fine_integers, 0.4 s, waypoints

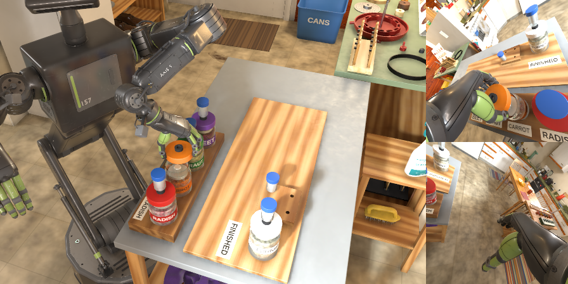R 359 -353 280, 0 0 -100, 100 0 0, 96, tips 15 -12 123, 21 106 124, 4 106 125, -13 107 122, -28 104 102. L 418 55 184, 0 1 -100, -52 -86 -1, 70, tips 15 -7 125, 21 -90 126, 4 -94 125, -13 -92 122, -28 -89 109. Base. Camera 1112 -414 991, -56 48 -68, 65 76 0
35894,-35309,28010,-22196,-22195,-12,9600,1495,-1203,12306,2111,10564,12424,395,10632,12533,-1254,10668,12163,-2815,10435,10223,41841,5508,18426,-30192,8379,31,7030,1528,-676,12454,2125,-9021,12614,426,-9391,12512,-1282,-9170,12167,-2756,-8886,10901,0,0,0

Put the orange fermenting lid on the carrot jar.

35902,-35295,28008,-22203,-22207,2,9600,1492,-1200,12307,2113,10562,12425,393,10631,12533,-1256,10666,12164,-2816,10434,10224,41621,4819,17144,-30215,8378,57,5718,1332,-1914,12390,2048,-8805,12605,484,-8354,12465,-1208,-8866,12177,-2756,-8999,10904,26,-12,-10
